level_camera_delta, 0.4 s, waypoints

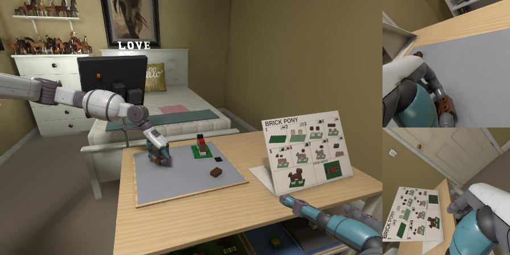R 250 289 273, -15 24 96, 95 31 7, 119, tips 21 -14 152, 30 130 154, 6 130 155. L -153 515 777, 3 100 2, -87 2 49, 13, tips 25 -34 133, 26 -81 135, 8 -55 86. Base. Camera 541, 0 40 92, 100 0 0

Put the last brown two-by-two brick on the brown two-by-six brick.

R500500500t500500500m500500500 L563457526515476466487t501485494i503516493m500500494 B500500500
